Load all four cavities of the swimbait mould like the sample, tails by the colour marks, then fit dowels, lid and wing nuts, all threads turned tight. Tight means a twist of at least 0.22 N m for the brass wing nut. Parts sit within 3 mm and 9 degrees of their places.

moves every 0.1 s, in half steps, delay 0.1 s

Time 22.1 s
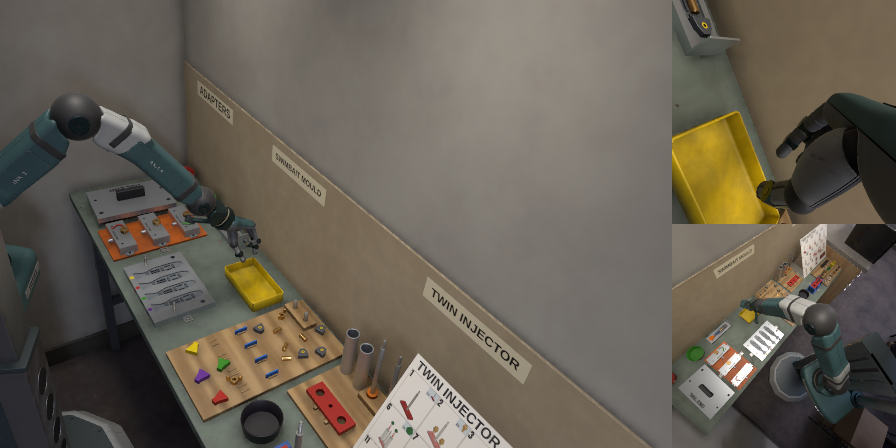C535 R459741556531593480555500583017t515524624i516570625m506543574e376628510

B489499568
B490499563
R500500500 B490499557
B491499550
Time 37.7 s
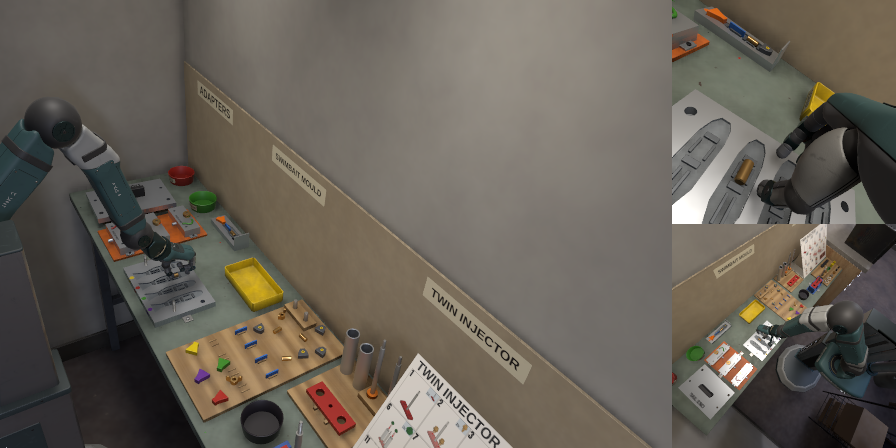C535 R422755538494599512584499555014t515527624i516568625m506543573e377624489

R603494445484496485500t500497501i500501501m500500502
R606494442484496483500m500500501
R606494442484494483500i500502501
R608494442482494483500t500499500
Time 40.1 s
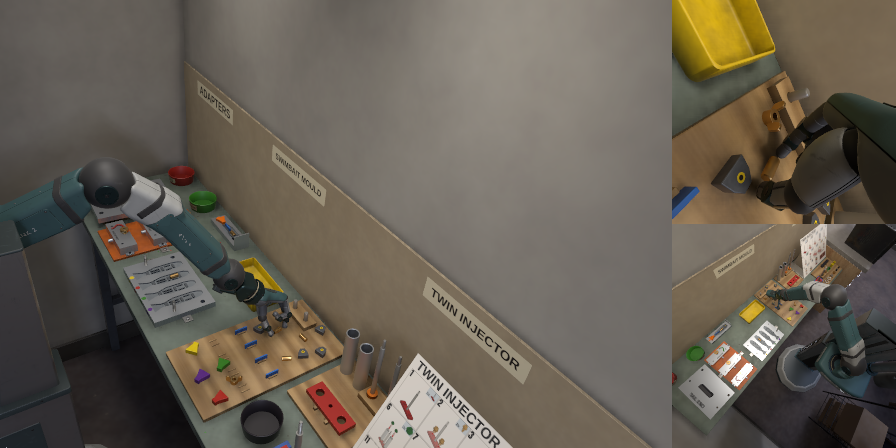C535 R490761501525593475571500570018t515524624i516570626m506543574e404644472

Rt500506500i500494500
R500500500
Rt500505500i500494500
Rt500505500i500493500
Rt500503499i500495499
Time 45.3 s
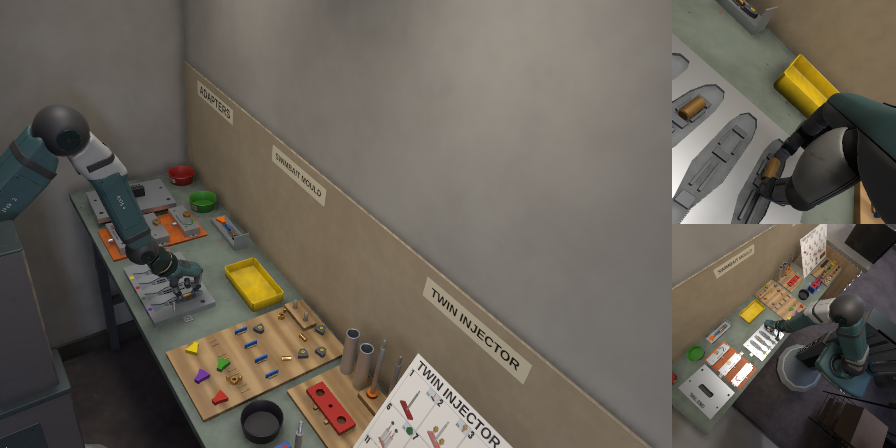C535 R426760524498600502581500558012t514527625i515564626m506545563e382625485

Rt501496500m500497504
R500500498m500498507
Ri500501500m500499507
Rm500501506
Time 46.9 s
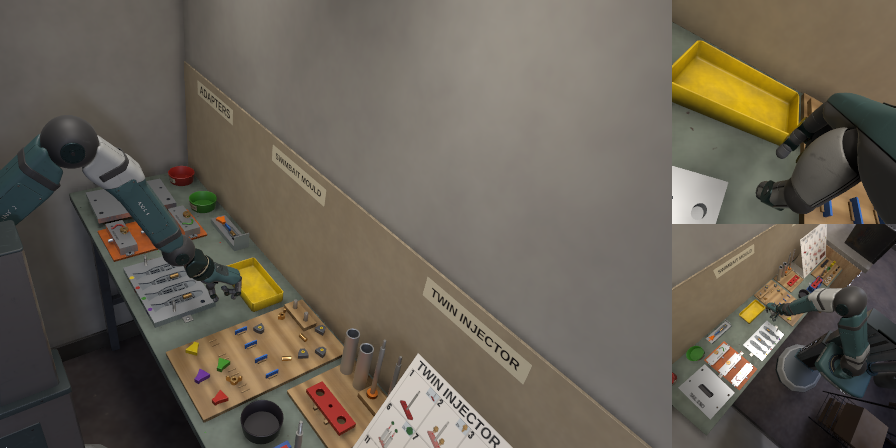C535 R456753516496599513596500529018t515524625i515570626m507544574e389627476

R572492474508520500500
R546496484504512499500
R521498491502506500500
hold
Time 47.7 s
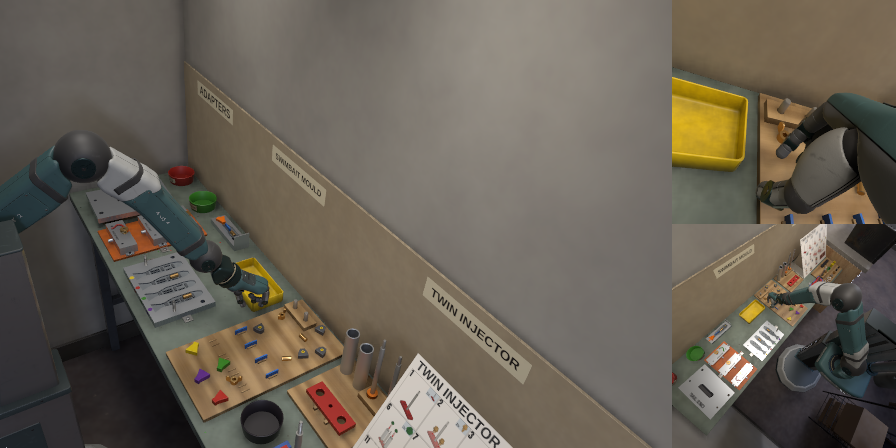C535 R472751511497598519599500514018t515524625i515570626m507544574e395631473

R502500498 B471500500
B458500500
B447500500
B441500500
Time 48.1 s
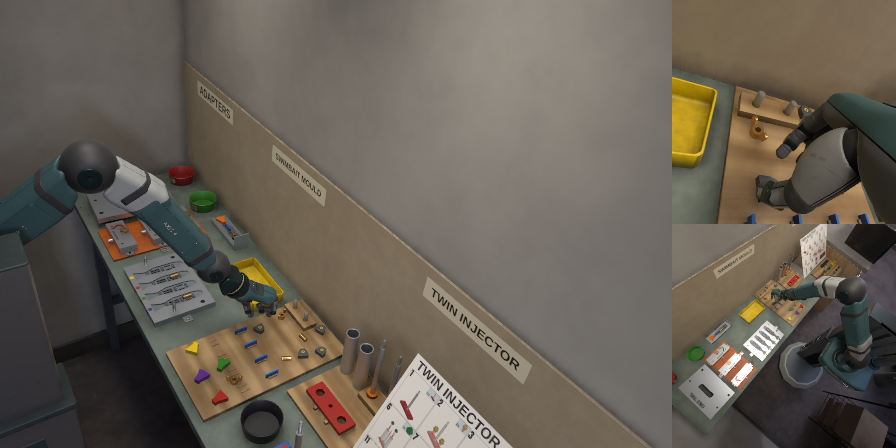C535 R480751500497598519599500514018t515524625i515570626m507544574e401631464

B439500499
B443500500
B450500500
B461500500
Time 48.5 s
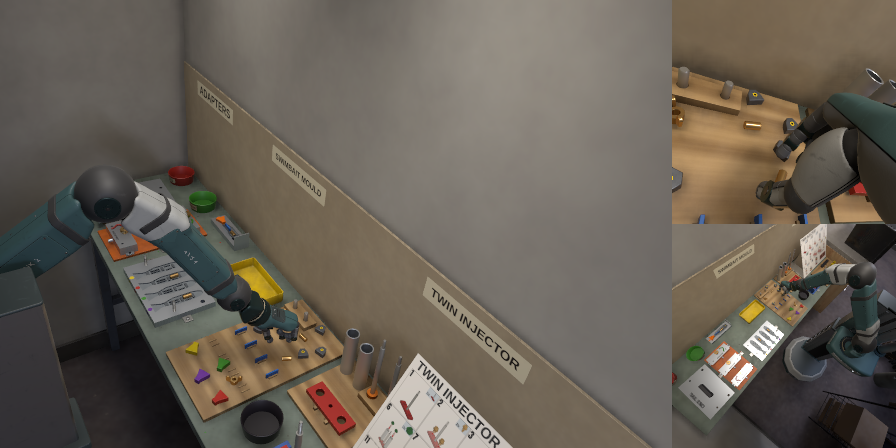C535 R496751478497598519599500514018t515524625i515570626m507544574e418631440

B475500500
hold
hold
hold
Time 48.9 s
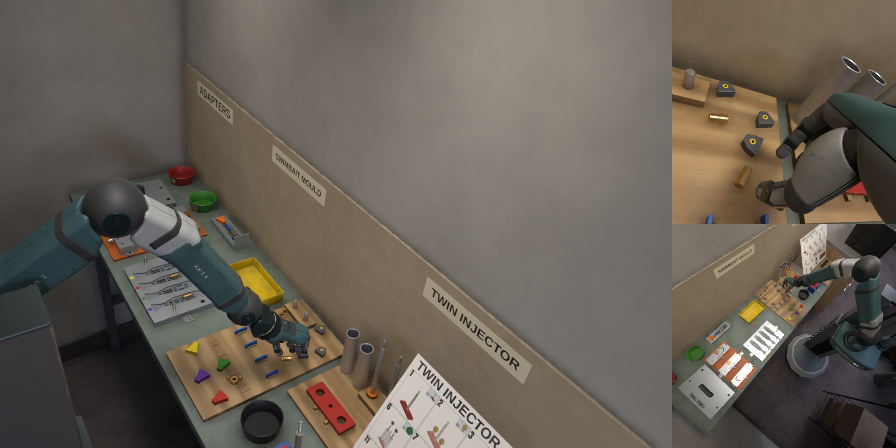C535 R499751473497598519599500514018t515524625i515570626m507544574e422631434

hold
hold
hold
R498504502
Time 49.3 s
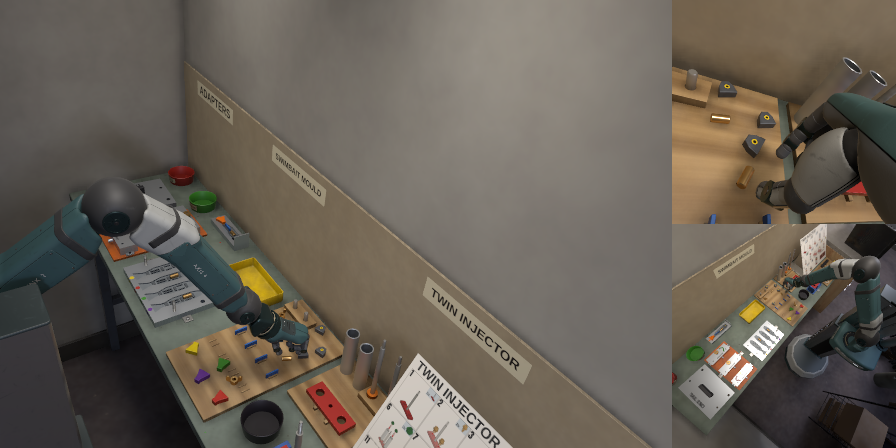C535 R499751473497598519599500514018t515524625i515570626m507544574e422631435

R496522511500498500500
R492540522500496500500
R494546522500496500500
R496540511
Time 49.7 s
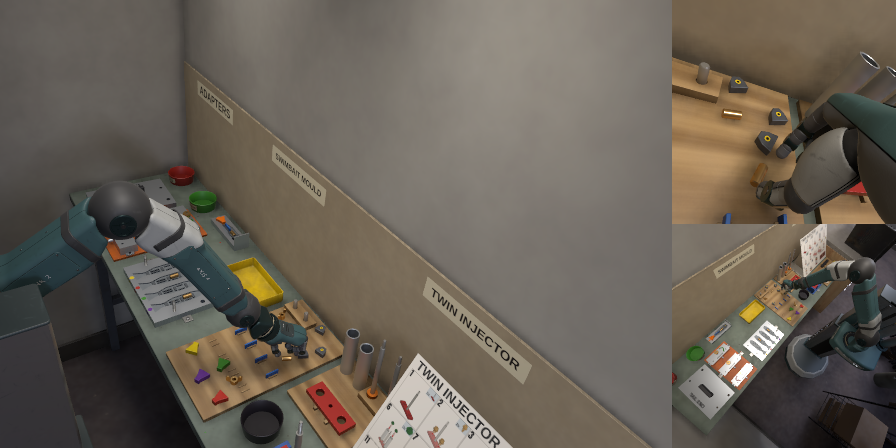C535 R498757476496598519599500516018t515524625i515570626m507544574e424634437

R498524502
hold
hold
Rt500505500i500493500
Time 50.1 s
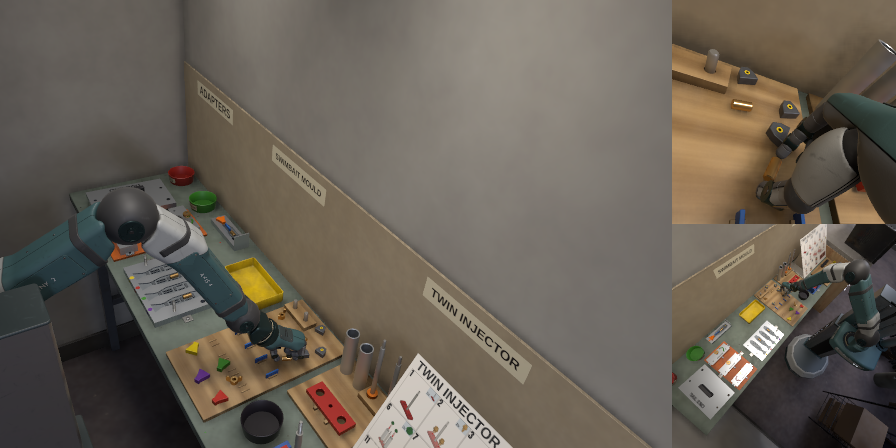C535 R498761477497598519599500516018t515524625i515569626m507544574e426638438

hold
Rt500505500i500493500
Ri500495500
Rt500504499i501494498
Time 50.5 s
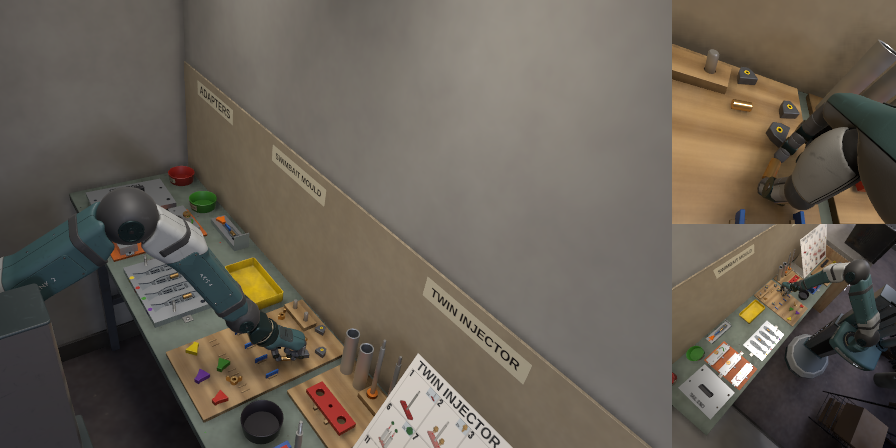C535 R498761477497598519599500516011t515527625i515564626m507544574e426638438

Rt500508498i501491497m500500497
Rt501512497i502489496
Rm500500497
Rt501513497i502489497m500500497
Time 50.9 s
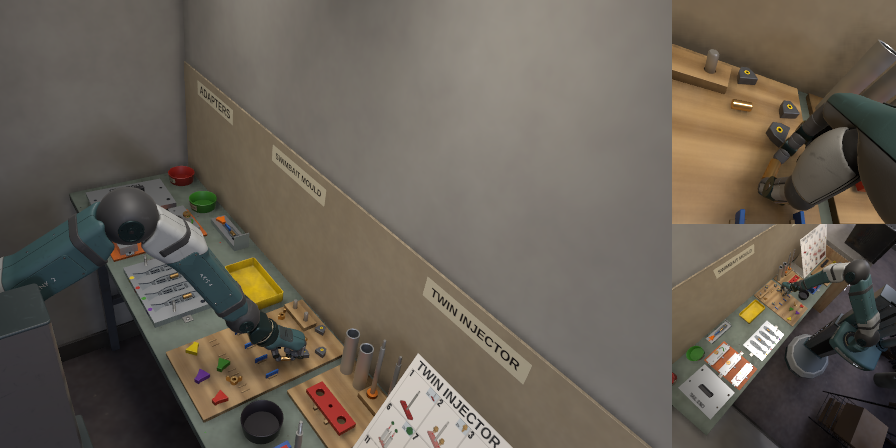C535 R498761477496598519599500516010t515528625i515562625m507544572e426638438

Rm500500497
Rt501512497m500500497
R500498500
R500490500m500500497
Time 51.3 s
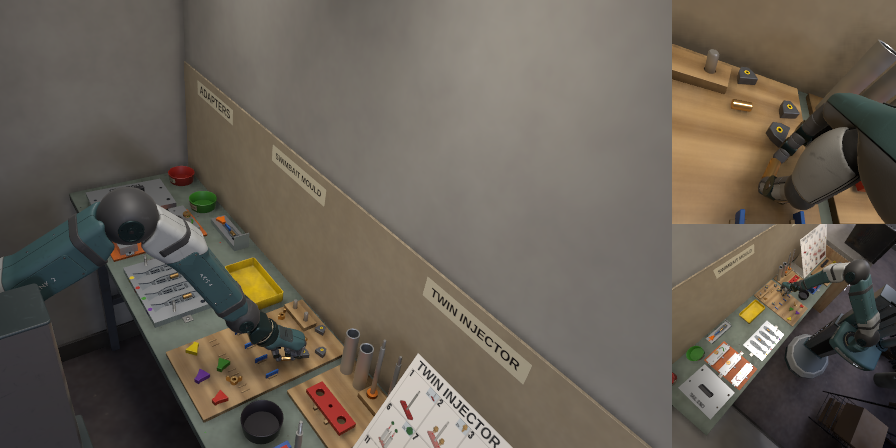C535 R498761477496598519599500516010t515528625i516562626m507544568e426638438

R497480503
R482470512502498500500m500500497
R465466526502496500500
R436478546504492501500m500501498
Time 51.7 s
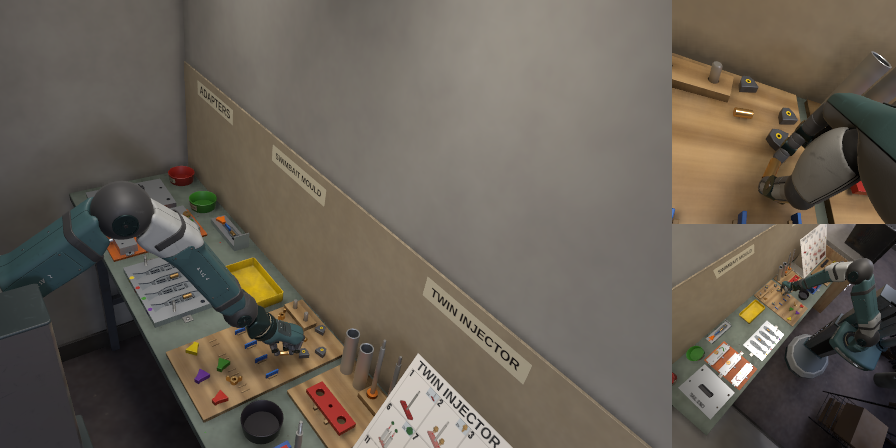C535 R496756478497598520599500517010t515529625i516562626m507544565e424635438

R415492563504488501500
R403500572506486501500
R399500573507486503500
R399500575507486503500
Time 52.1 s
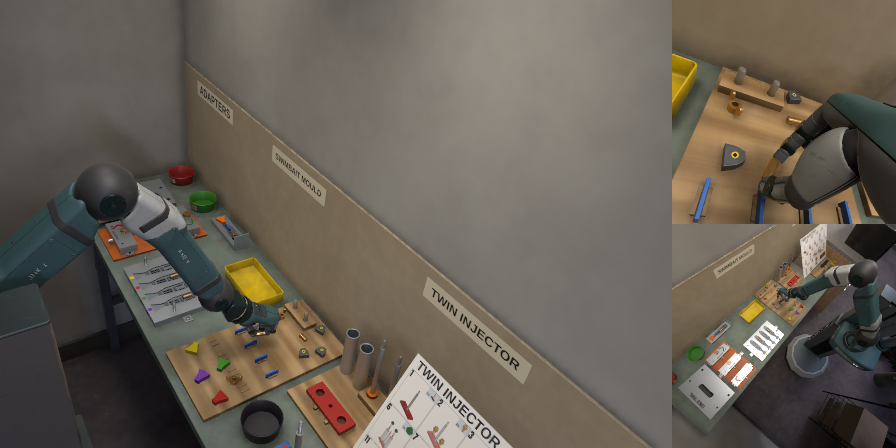C535 R478755491494597523597500526010t515529625i516562626m507545563e416629443

R399500575507484503500
R398500577507482503500
R398500577507482505500
R395502576507482505500
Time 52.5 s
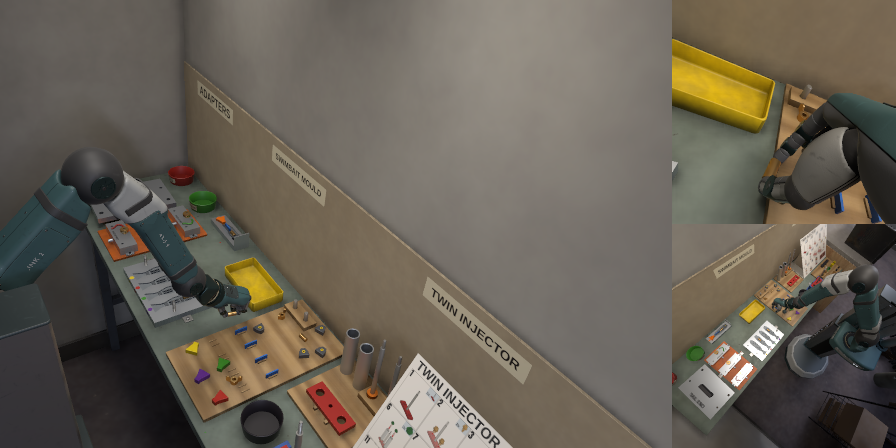C535 R457754506490596526593500537010t515529625i516562626m507545563e408627450

R398500577507482505500
R397500575507482505500
R397500575507482505500
R403502572505482505500
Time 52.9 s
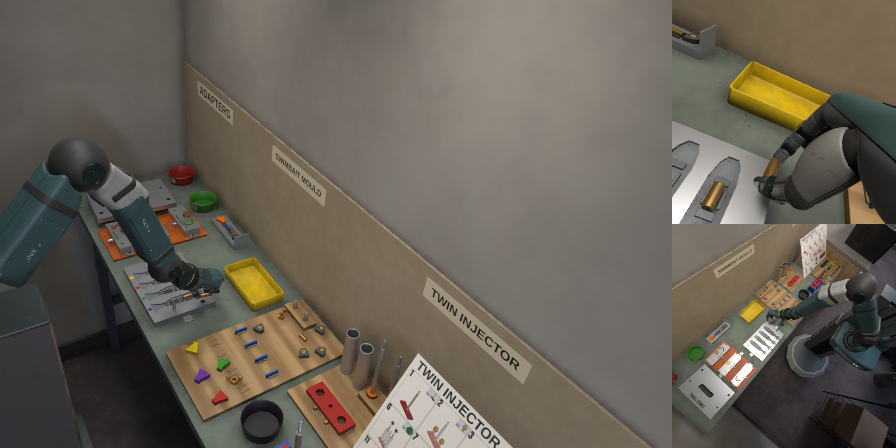C535 R437754522484594529587500548010t515529625i516562626m507545563e400627458

R413506564505484505500
R440518544503490503500
R466526524502494502500
R486520511
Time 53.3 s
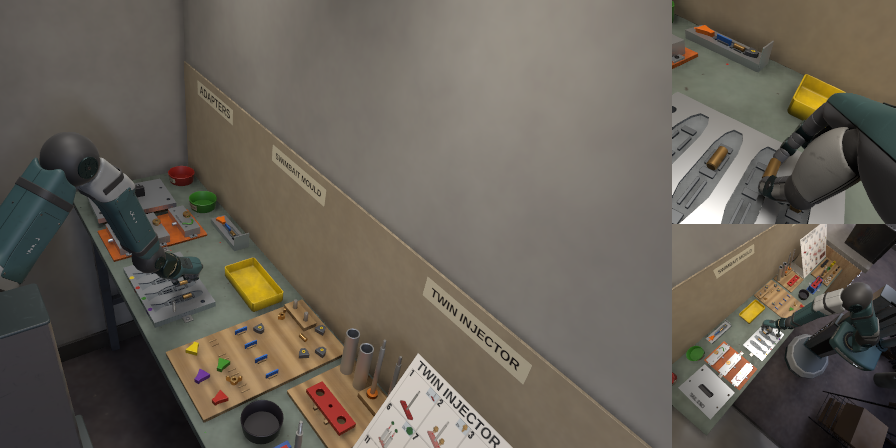C535 R421758533479593530582501557010t515529625i516562626m507545563e393630466

hold
hold
hold
R498504498
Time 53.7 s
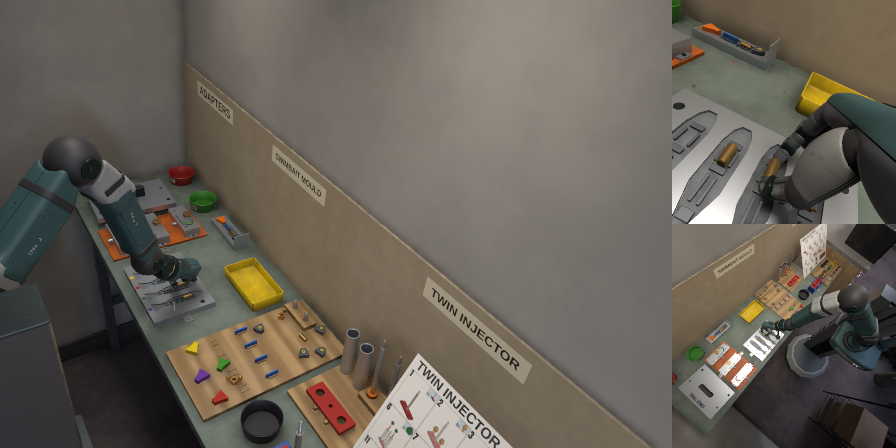C535 R420759534478593530582501557010t515529625i516562626m507545563e393631467

R496506499
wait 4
R502500500
hold
hold
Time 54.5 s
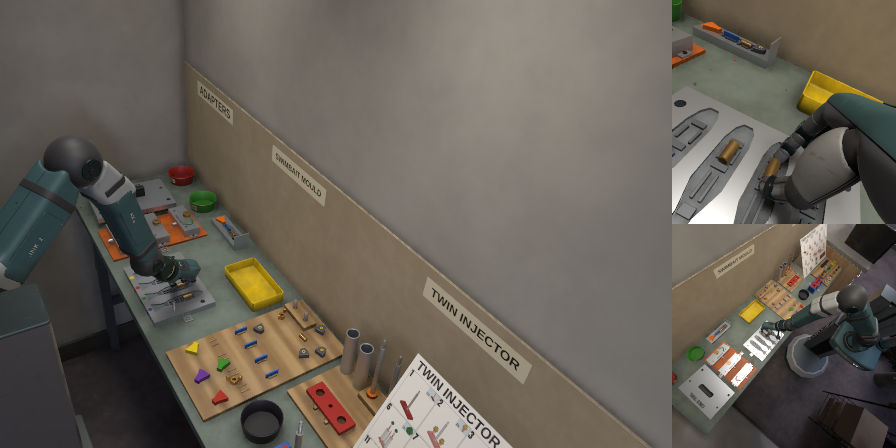C535 R420760534478593530582501557010t515529625i516562626m507545563e393631468

hold
R498502500498498498500
R498502500495494497500
hold
hold
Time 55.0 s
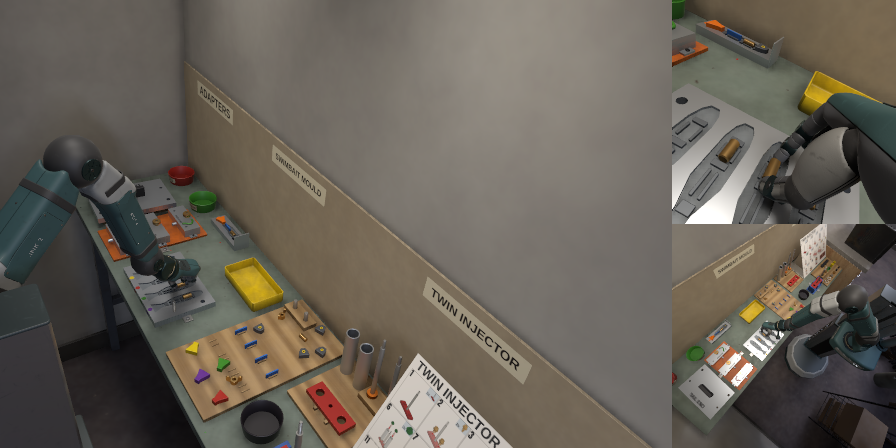C535 R420760534479594528581501559010t516529625i516562626m507545563e393631468

R500496500
R500490500
R500490500
hold
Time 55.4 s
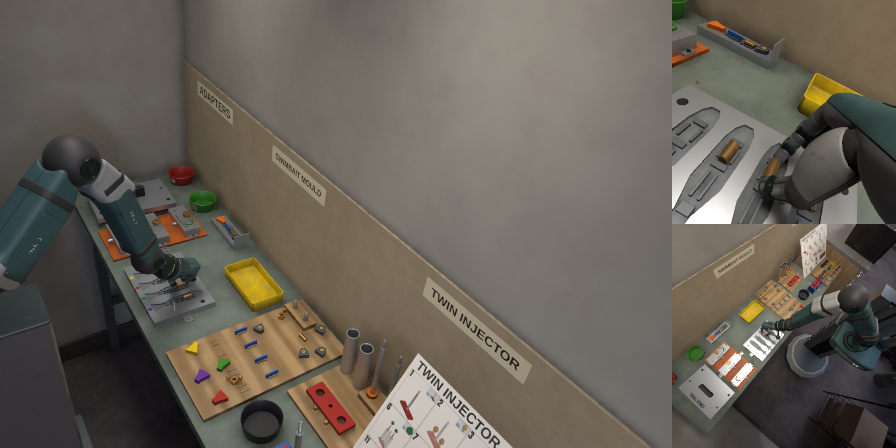C535 R420758534479594528581501559010t515529625i516562626m507545563e392630467

hold
hold
R500504502500502502500
R500508502503504503500
R500508502
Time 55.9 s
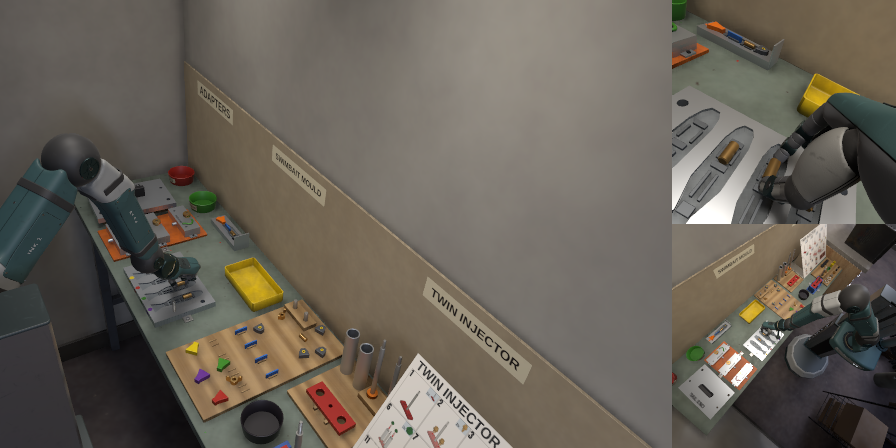C535 R420759534478593528581501558010t515529625i516562626m507545563e393631467

R500504500
hold
hold
R500500498
hold
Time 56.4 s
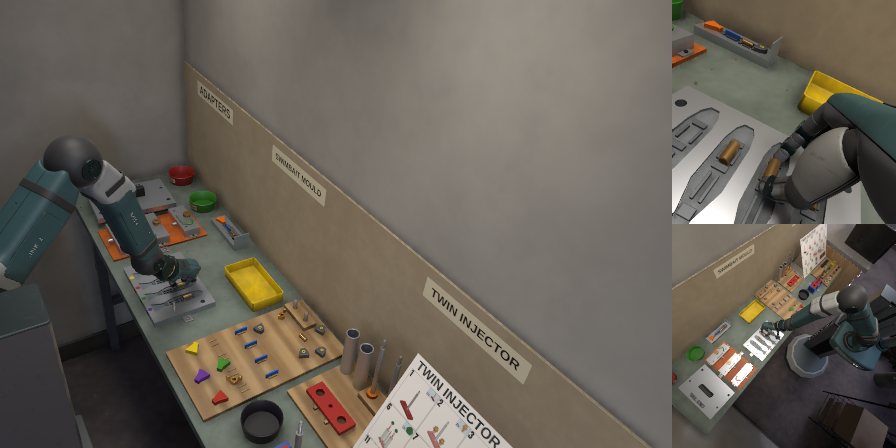C535 R420760534478593529582501558010t515529625i516562626m507545563e393631468

R502500498
Rt502511497m500500499
hold
hold
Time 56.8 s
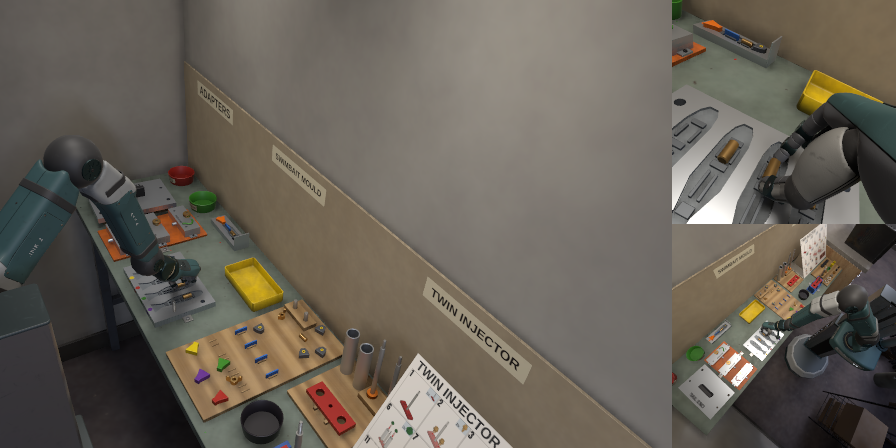C535 R420760534478593529582501558010t516529625i516562626m507545563e393631468

R498500500
R498502500
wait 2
Rt500506499i500494499
Rt500501500i500500501
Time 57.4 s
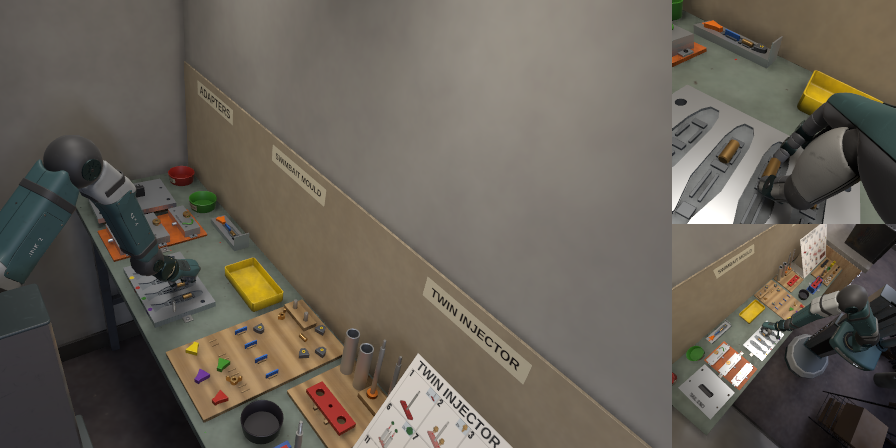C535 R420760534478593529582501558010t516528625i516562626m507545563e393631468

Rt500498500i500502500
Rt500496500i500505500
Rt500493499i500510499m500500502
Ri499511499m500497504
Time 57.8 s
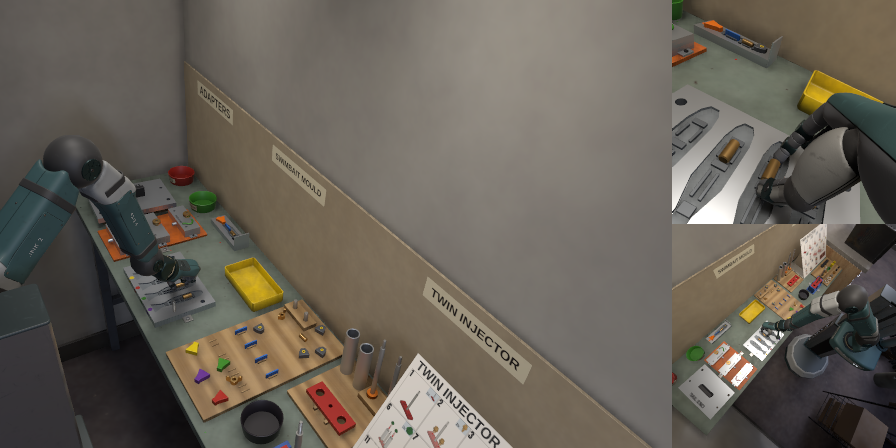C535 R420760534478593529582501558015t516525625i516564626m507545563e393631468

Rt499497499i499506499m500498508
Rt499497500i500501500m500499507
R500494498i500498500m499501506
R500486500t498497501m499501504
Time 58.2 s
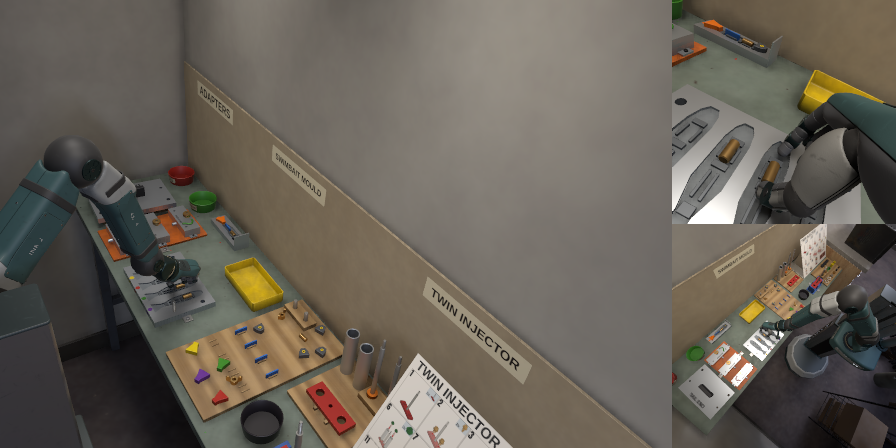C535 R420760534478593529582501558020t516522624i515572625m507543571e393631468

R498478500493492497500t499498501i500501500
R494476501481478490500
R490478502468458482500m500500501
R488486503457442479500t501501500
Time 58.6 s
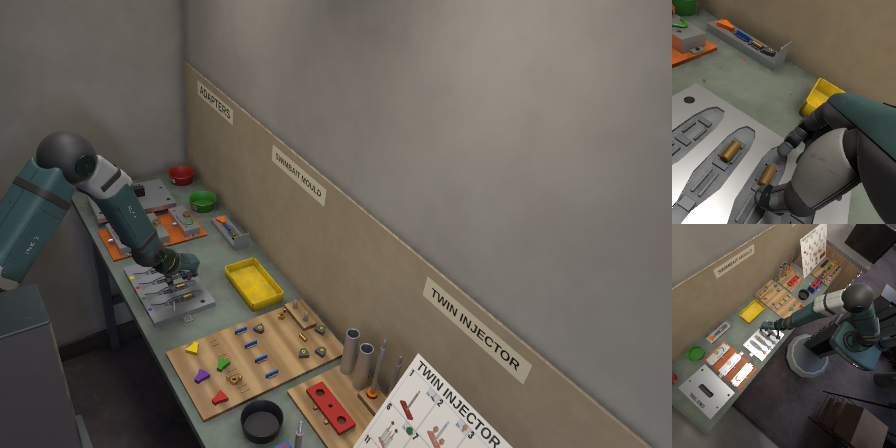C535 R419756533480596518575503566024t515519625i515573625m506543574e391628466

R484490503451430480500
R482494500451424482500t500501500
R481494498453420483500
R481494498457418489500
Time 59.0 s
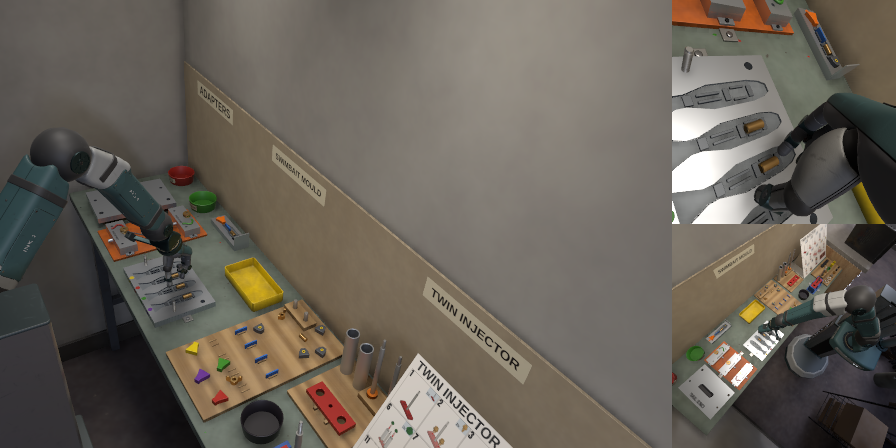C535 R417754532496597477535523591023t515520625i515573625m506543574e389627466

R481496496458416493500
R480498494458414497500
R480496492461414500500
R481496490464414504500
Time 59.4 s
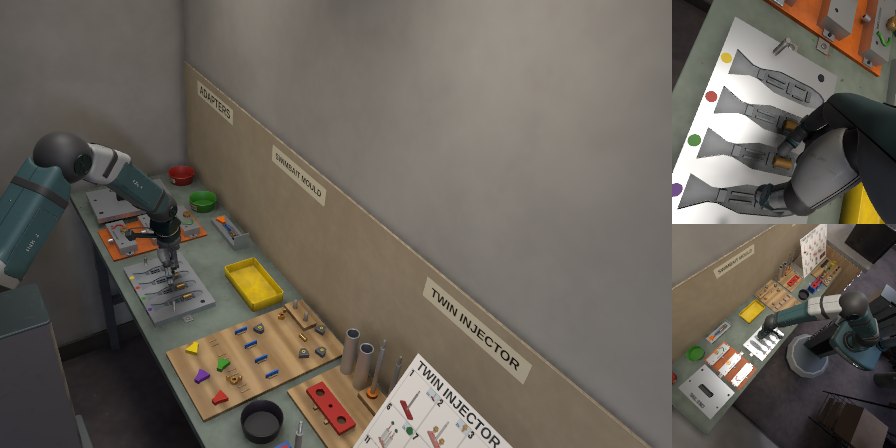C535 R414753530523586455480550584023t515520625i515573625m506543574e387631470

R481496490465412509500
R483496487466412513500
R484494485469414519500
R486492484470416523500
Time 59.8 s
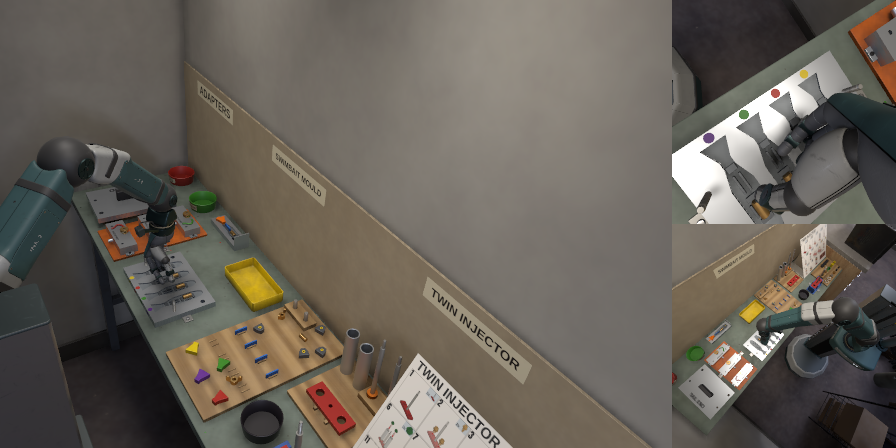C535 R411751527548577458429562534023t515521625i515573625m506543574e385638477

R486492484471418527500
R489492486474420532500
R491492486475422536500
R491490486476424540500
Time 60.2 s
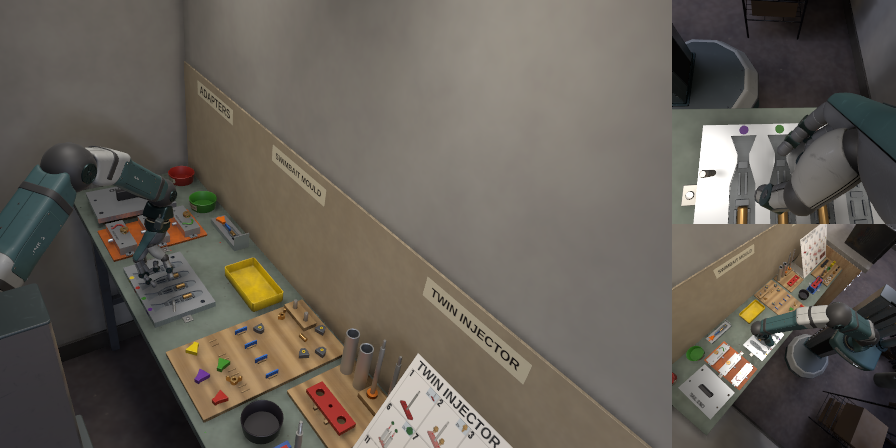C535 R409750525551581471414548483023t515521625i515573625m506543574e384642479

R491490488477430544500
R493492487477434548500
R496492489483444545500
R496494493488458537500
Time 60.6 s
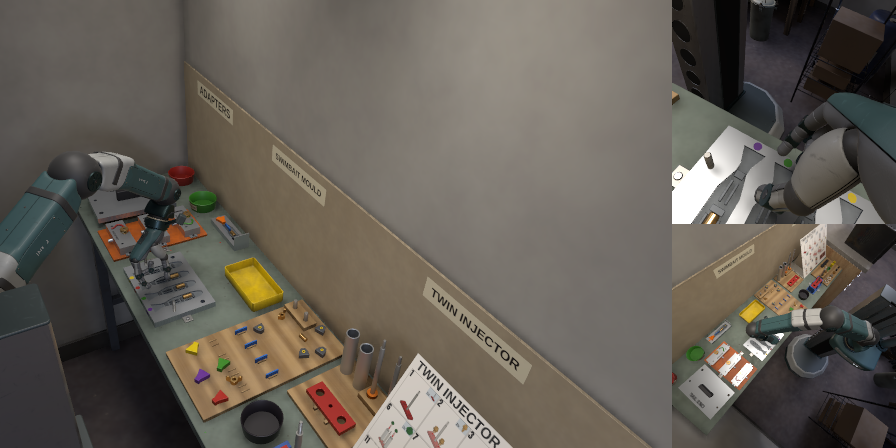C535 R407748522532593480427510432023t515521625i515573625m506543574e385649483

R497496497491474524500
R498500498496488511500
hold
hold
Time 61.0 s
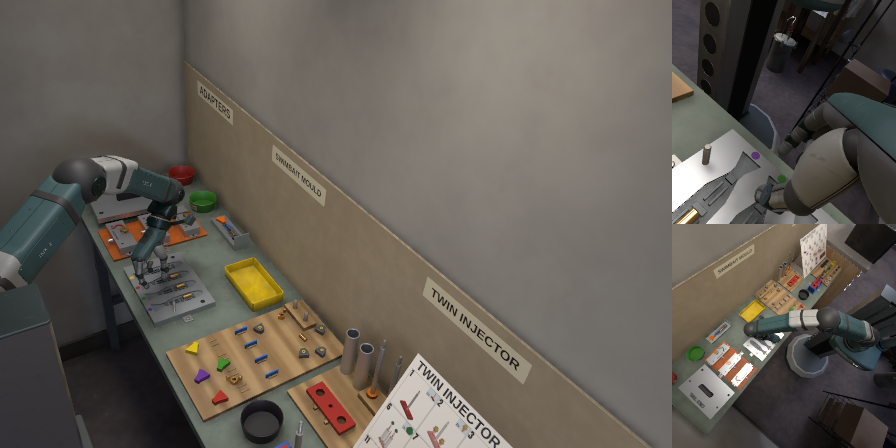C535 R406748521523595480435500424023t515521625i515573625m506543574e386652484

hold
B498500500
B490500500
B480500500
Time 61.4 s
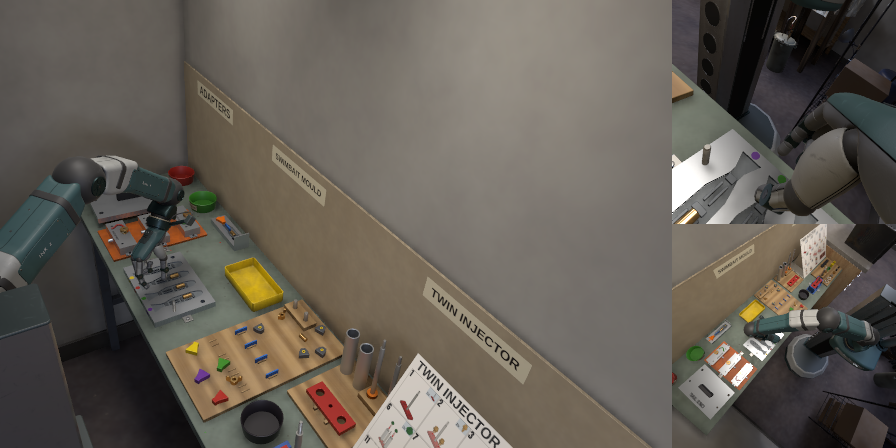C535 R406748521523595480435500424023t515521625i515573625m506543574e386652484

B468500500
B459500500
B450500500
B443500500
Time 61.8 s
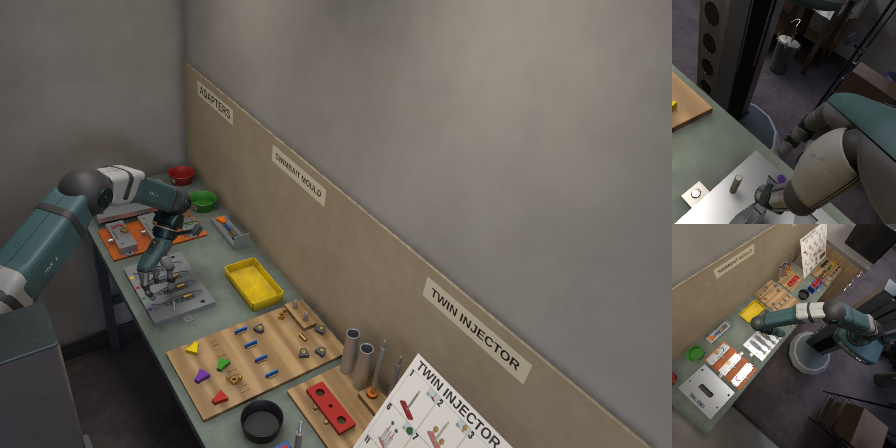C535 R416748507523595480435500424023t515521625i515573625m506543574e396652470

B437500499
B434500499
B431500500
B431500500
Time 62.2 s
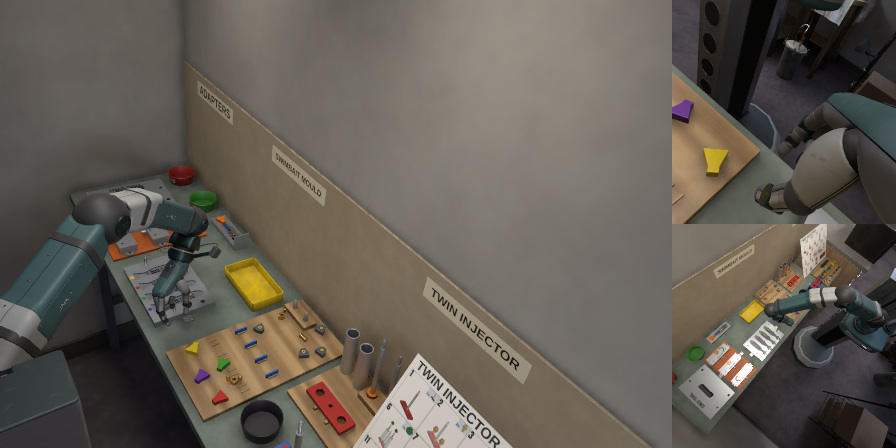C535 R432748484523595480435500424023t515521625i515573625m506543574e412652447

B433500500
B437500500
R498500502 B441500500
B448500500
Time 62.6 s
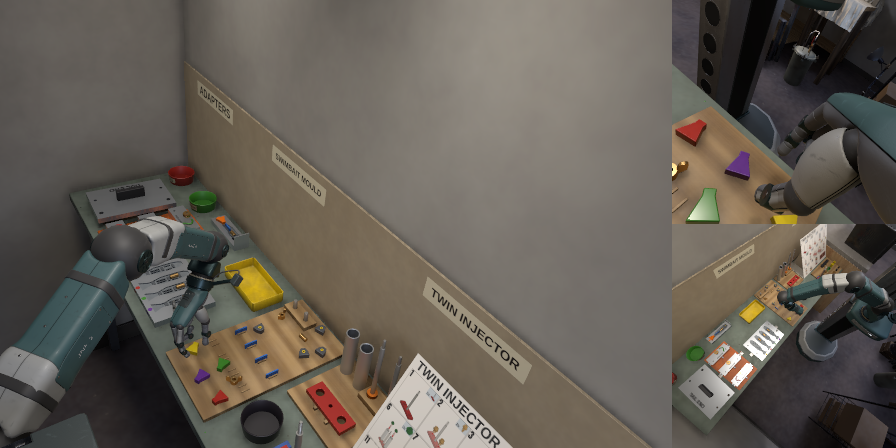C535 R448747462523595480435500424023t515521625i515573625m506543574e428652425

B456500500
B466500500
B476500500
B487500500
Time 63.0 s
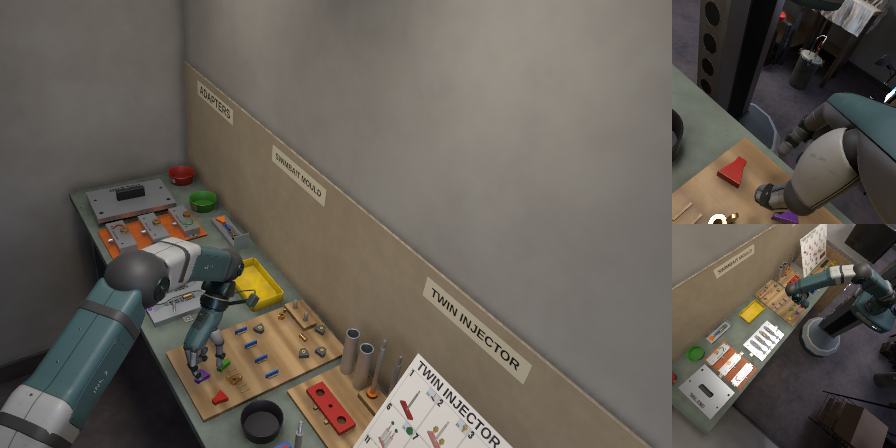C535 R457747450523595481435500424023t515521625i515573625m506543574e437652412

hold
hold
hold
hold
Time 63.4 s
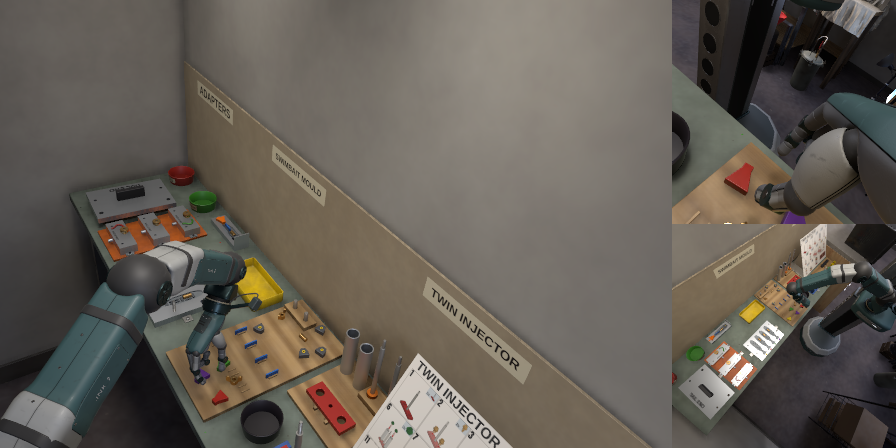C535 R457748449523595480435500424023t515521625i515573625m506543574e437652412

hold
R509516492500502500500
R517534482500504500500
R522544477500506502500
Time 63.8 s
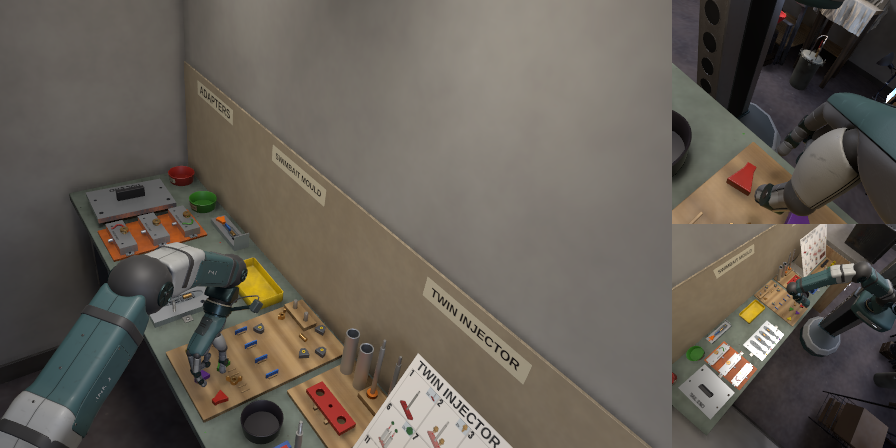C535 R458750448523595480434500425023t515521625i515573625m506543574e438652412

R520546479
R514542487500504500500
R505534495
R500518500
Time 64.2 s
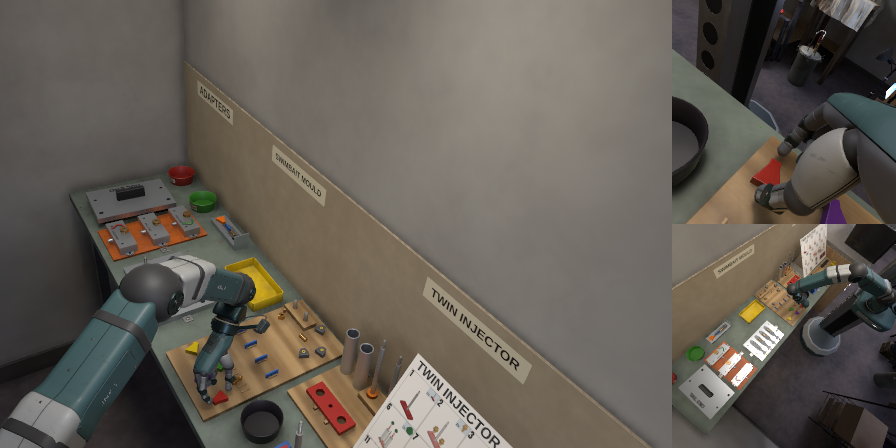C535 R462759444522595479432500427023t515521625i515573625m506543574e442656412

R500506500
hold
Rt500506500i500496500
hold
Rt500506500i500496500
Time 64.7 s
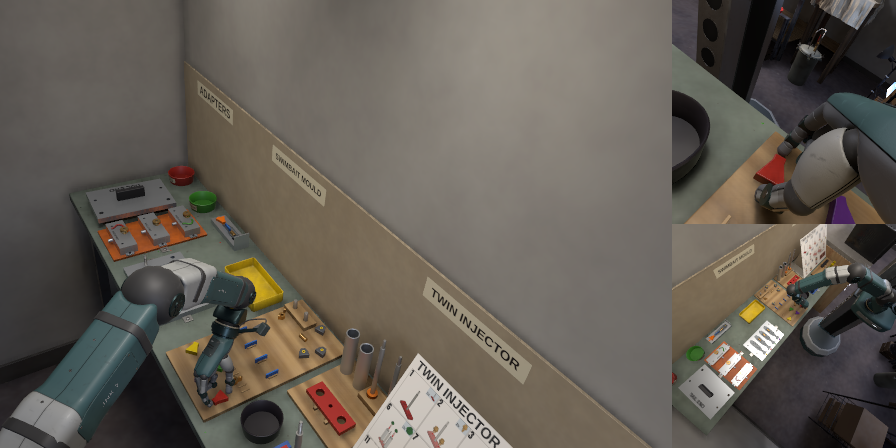C535 R462760444522595479432500427021t515522625i515572625m506543574e442658412

Rt500505500i500495500
Rt500502500i500499500
Rt500505499i500495499m500500499
Rt501509497i501491498m500500497
hold
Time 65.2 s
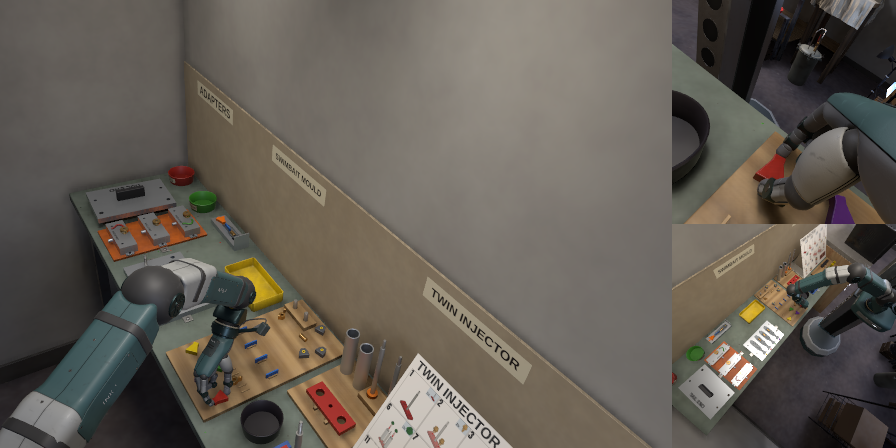C535 R462760444522595479432500427015t515527625i515570626m506543574e442658412

Rt501510498i501490498m500500497
Rm500500497
Ri501490498m500500497
Rm500500497
